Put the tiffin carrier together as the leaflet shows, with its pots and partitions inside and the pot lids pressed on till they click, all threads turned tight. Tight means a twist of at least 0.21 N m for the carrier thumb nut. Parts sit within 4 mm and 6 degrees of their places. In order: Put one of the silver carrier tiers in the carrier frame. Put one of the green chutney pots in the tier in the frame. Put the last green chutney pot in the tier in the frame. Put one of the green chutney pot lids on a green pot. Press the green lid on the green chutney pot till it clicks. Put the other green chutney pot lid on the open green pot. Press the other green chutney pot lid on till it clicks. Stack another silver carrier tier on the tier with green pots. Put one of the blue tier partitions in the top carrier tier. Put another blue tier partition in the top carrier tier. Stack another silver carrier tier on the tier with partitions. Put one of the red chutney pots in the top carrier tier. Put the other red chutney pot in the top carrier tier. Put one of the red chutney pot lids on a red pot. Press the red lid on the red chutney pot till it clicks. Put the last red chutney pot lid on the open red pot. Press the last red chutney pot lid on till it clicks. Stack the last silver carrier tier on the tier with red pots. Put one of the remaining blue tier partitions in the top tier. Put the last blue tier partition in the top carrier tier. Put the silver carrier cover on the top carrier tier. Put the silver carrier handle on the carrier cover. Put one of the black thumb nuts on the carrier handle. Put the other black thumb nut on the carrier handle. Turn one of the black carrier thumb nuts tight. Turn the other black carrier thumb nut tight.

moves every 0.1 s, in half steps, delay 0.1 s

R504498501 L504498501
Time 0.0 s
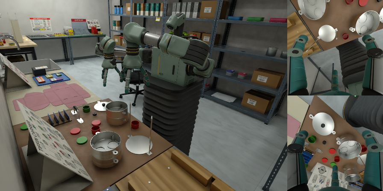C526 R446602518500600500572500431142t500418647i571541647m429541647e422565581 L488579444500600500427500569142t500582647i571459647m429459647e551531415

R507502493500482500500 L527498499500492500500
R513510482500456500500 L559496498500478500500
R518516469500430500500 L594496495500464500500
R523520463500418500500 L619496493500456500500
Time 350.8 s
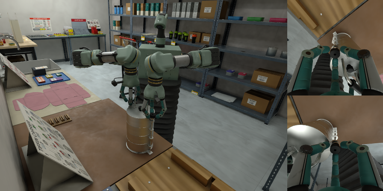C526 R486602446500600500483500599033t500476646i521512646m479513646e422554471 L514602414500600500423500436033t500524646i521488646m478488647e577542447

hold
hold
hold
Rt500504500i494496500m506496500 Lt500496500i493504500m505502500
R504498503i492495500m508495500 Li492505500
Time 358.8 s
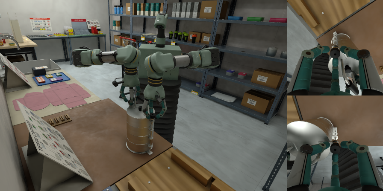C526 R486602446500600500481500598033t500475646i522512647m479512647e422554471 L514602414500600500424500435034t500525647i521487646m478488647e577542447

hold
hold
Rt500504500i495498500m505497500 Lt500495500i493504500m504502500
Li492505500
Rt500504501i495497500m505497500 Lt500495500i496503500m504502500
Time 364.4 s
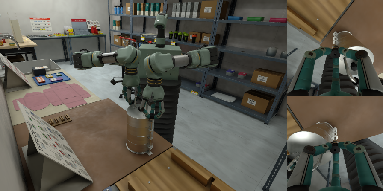C526 R487602446500600500525500597021t500482646i517507646m486513646e423558470 L513602413500600500403500474021t500519645i514489645m481494646e575541448

R500496502500570500500i476493487m514482489 L503496505500568500500t500484493i485516489m525505487
R499496504500570500500 L501496504500568500500t500484492i487517490m526504487
R499496504500558502500i474495487m512480489 L501496504500558500500
R501496504500538502500 L503496505500538500500i487518490m527503487
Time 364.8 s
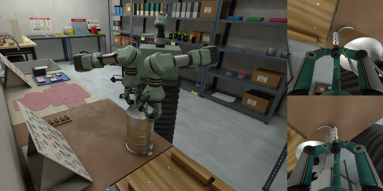C526 R487603446501600500559499580021t500482646i518506646m488514646e423560469 L513602413500600500401500511021t500519646i512488645m481495646e575540448

Rm512478489 L503496505
Ri473496486 Li488519489m527502487
Rm511477488
hold
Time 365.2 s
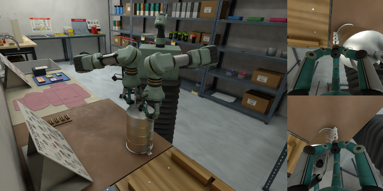C526 R487603446500600500568500573021t500482646i518506646m487514646e423560469 L513602413500600500403500523020t500519646i513489646m483492646e575540448

R500496502t500512494i481494490m511484491 Lt500488494i488511492m519504491
R500494502t500504499i493499498m503494498 L503494505t500496499i497505498m506502498
Rt500499500i501500500m500501500 Lt500501500i501500500m499500500
Rt500498500i502501500m498501500 Lt500502500i502499500m498499500
R502494502498496500500t500497500i502502500m497501500 L503496505500494500500t500503500i503499500m497498500
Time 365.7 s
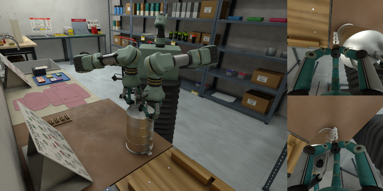C526 R487602446500600500568500573024t500481647i520506647m486515646e423560469 L513602413500600500403500523024t500521647i514488646m482492647e575540448

R502496502498470500500t500496500i503502500m497501500 L501496504500466500500i503499500m497498500
R504496503500440500500 L502498502500434500500e495516495
R504500503500416500500i502502500m498500500 L500498502500408500500i503499500
R504500503500412500500t500499500i500503500m497498500 L500500502500396500500t500501500i503500500m499498500
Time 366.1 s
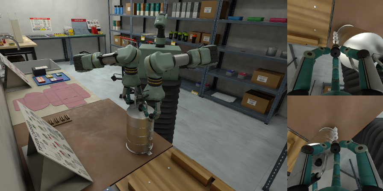C526 R487602446500600500554500584031t500477646i522508647m483516646e423558470 L513602413500600500400500503029t500523647i517487646m479490647e575541448

R504500503500434500500t500499500m496497500 L502500502500392500500i503500500
Ri499503500 L502500502500398500500t500501500i503501500
Rt500499500m498498500 L502498502500426500500t500501500
hold
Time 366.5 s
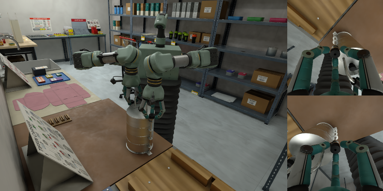C526 R487602446500600500521500598033t500476646i522512647m480513646e423556470 L513602413500600500415500447033t500524647i521487646m479488647e575542447

hold
Rm499500500
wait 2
Rt500505500i495497500m507496500 Lt500495500i494504500m504502500
Rm508495500 Li492505500
